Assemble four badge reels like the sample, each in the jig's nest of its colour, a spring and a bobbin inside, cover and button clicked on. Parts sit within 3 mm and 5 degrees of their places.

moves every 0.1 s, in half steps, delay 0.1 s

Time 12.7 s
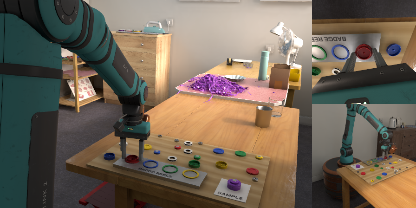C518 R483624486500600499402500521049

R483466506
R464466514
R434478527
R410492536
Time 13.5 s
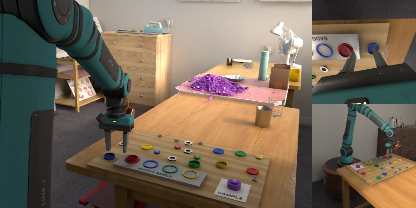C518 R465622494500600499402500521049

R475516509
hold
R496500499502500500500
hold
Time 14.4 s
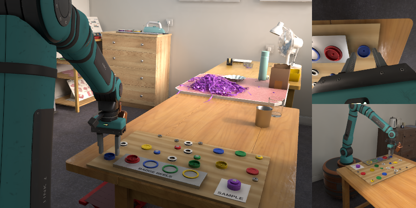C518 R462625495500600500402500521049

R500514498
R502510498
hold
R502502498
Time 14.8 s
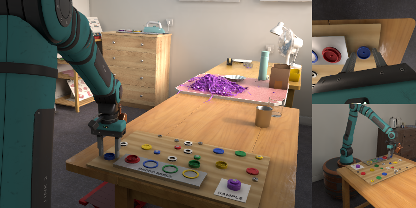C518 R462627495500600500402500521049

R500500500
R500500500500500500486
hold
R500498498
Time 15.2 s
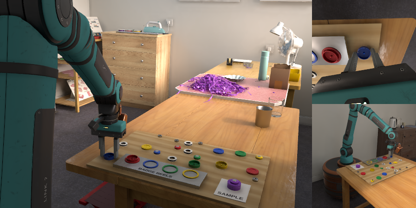C518 R462627495500600500402500521039

hold
R500498498500500500494
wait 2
R500484498
R502470498
R507452496
R518444490
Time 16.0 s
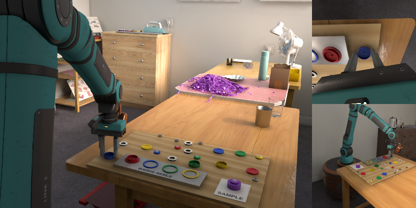C518 R462625495500600500402500521039

R546450478
R576466465
R601482456
R610492452
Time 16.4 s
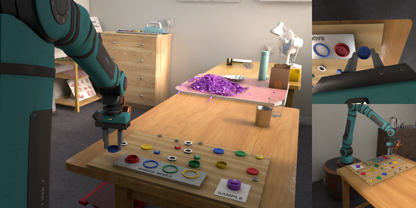C518 R470618492500600500402500521039

R614494449
R612498449
R602498453
R587498459
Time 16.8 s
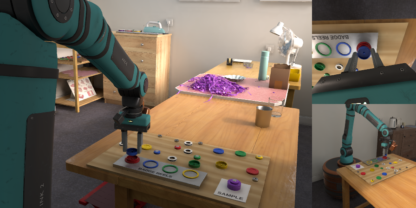C518 R490618483500600500402500521039

R567496469
R546496478
R528498486
R513498493500500500500
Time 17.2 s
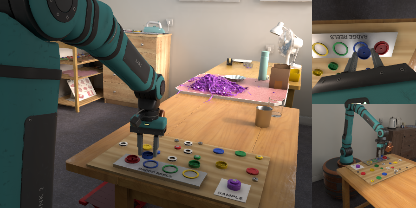C518 R498618480500600500402500521039

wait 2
R500498498
hold
R500500498
R500512498
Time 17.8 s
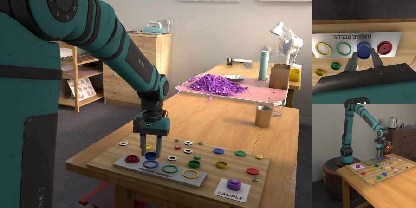C518 R499618479500600500402500521039

R500524500
R500532500
R500530498
R500522498
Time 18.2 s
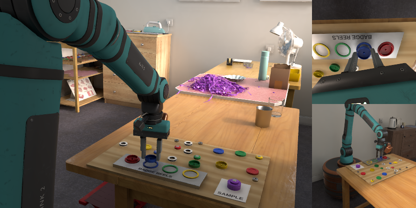C518 R499622479500600500402500521039

R498514498
R498508498
hold
hold
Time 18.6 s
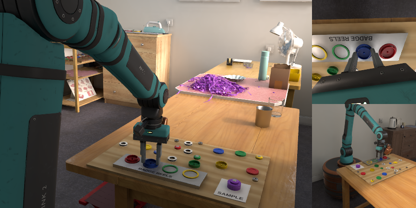C518 R499624479500600500402500521039

hold
hold
R500498500500500500510
hold
hold
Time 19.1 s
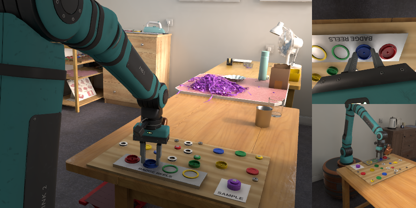C518 R499625479500600500402500521049

R500498498
R500496498
R500486498
R502472500
R519464502
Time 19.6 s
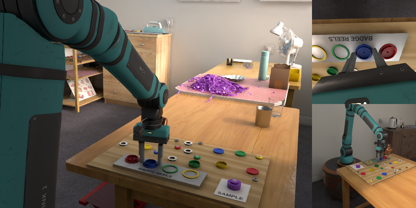C518 R499624479500600500402500521049

R544464507
R581476513
R612486517
R631496521
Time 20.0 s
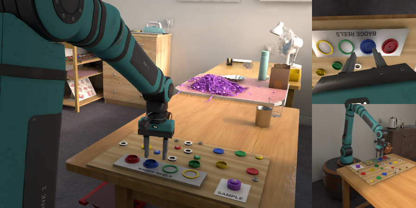C518 R510619481500600500402500521049

R640502521
R627514519
R608526515
R578530512
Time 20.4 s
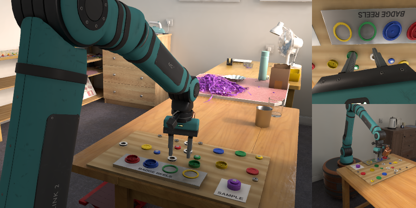C518 R528620484499600500402499521049

R551528507
R528516504
hold
hold
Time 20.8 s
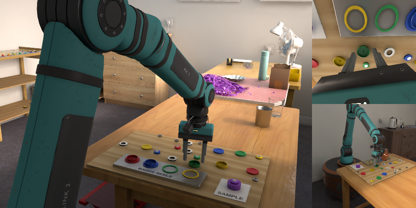C518 R536625486500600500402500521049

hold
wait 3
R496496499
hold
hold
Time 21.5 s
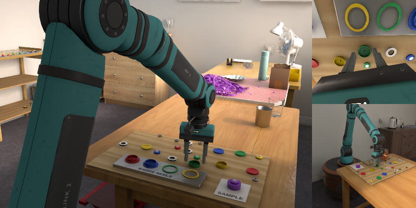C518 R537625486500600500402500521049

R498498498
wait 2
R498506498
R498512498
R498514498
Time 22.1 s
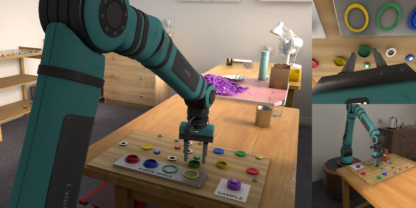C518 R537625486500600500402500521049

R498510500
R498504500
hold
R498500498
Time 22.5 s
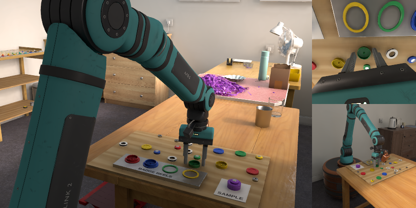C518 R536627486500600500402500521049

R498498498500500500486
hold
hold
hold
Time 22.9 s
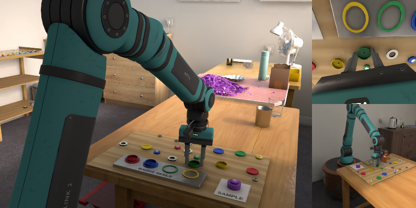C518 R536628486500600500402500521039

R498498498502500500495
hold
hold
hold
R500484500
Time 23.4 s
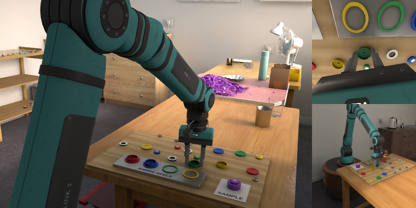C518 R536628486500600500402500521039

R498468498
R488450492
R474440483
R443450463
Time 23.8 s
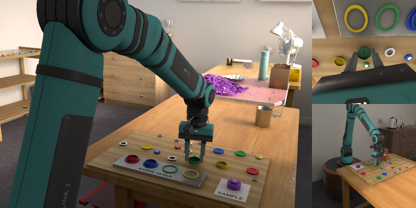C518 R534621484500600500402500521039

R414468445
R401484438
R405492441498500500500
R426496452
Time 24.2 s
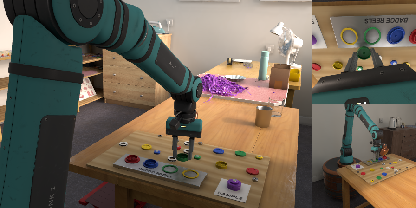C518 R522618476500600501402500521039

R448498466
R469498480
hold
R493498495
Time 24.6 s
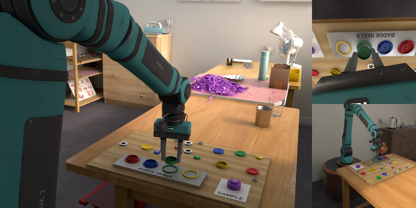C518 R515618472500600500402500521039

hold
hold
hold
R500512498
R499524496
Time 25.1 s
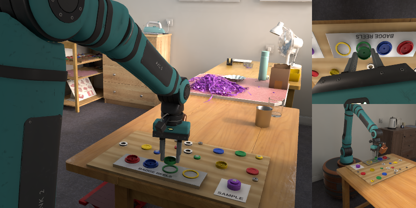C518 R515618472500600500402500521039

R499532496
R499530496
R500522498
R500516500
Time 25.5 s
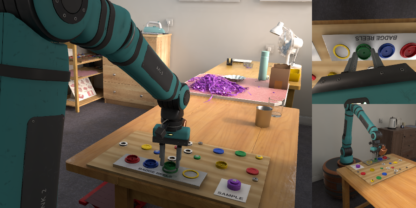C518 R515623472500600500402500521039

hold
hold
hold
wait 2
R498498498502500500510
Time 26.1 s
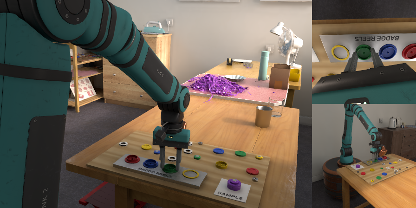C518 R515625472500600500402500521039

hold
hold
R500498498500500500500
R500496498
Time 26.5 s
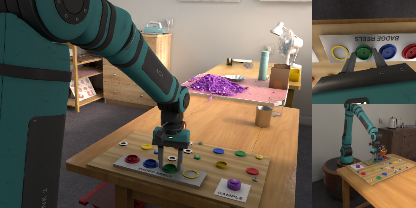C518 R515625472500600500402500521049

R500486498
R502474500
R517466504
R539464512
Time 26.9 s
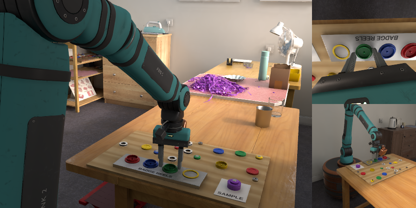C518 R516622472500600500402500521049

R572474521
R601484529
R620492535
R629496537
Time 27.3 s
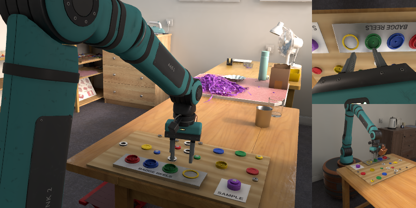C518 R529619476499600500402499521049

R633500539
R631504537
R616516534
R596526528
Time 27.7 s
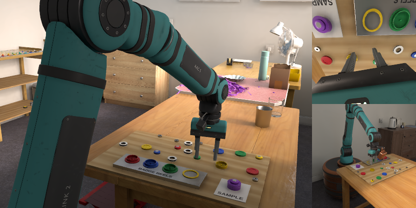C518 R550620482499600500402499521049

R570528520
R546526513
R524516507
hold
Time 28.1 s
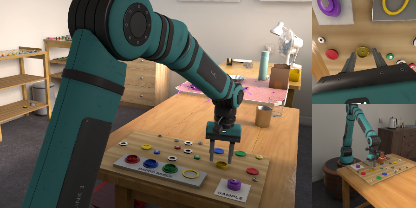C518 R559625485499600500402499521049

hold
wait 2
R498504498
R498512500
R498514500
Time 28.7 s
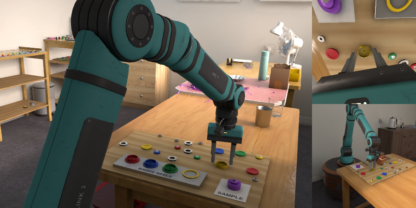C518 R560625485500600500402500521049

R500510500
hold
R500500498
R498500498500500500486
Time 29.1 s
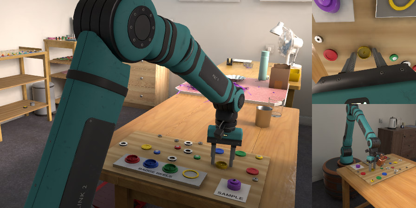C518 R560627486500600500402500521049

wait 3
R498498498500500500495
hold
hold
R498484498
R498470498
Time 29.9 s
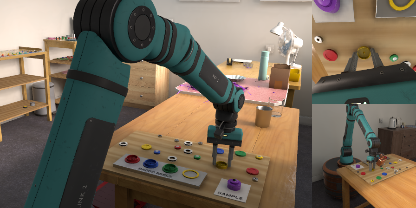C518 R560627486500600500402500521039

R490450494
R476440483
R447450462
R420466442
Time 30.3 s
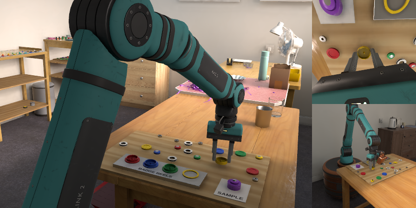C518 R558621484500600500402500521039

R398484426
R390492419
R396496426
R410498434500500500500
